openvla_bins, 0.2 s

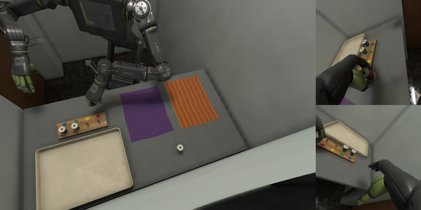R -619 -117 839, -7 57 82, 12 82 -56, 96, tips 15 -12 123, 21 106 124, 4 106 125, -13 107 122, -28 104 102. L -341 -27 922, -9 44 89, 58 -71 41, 25, tips 15 -27 124, 23 -66 125, 6 -68 125, -10 -43 56, -22 -42 51. Base. Camera 1703, 9 -45 -89

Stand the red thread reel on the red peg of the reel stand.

128 128 128 128 128 128 255 128 128 128 128 128 128 128 128 128 128 128 128 128 128 128 130 127 110 130 118 104 28 128 128 128 128 128 128 128 128 128 128 128 128 128 128 128 128 128 128
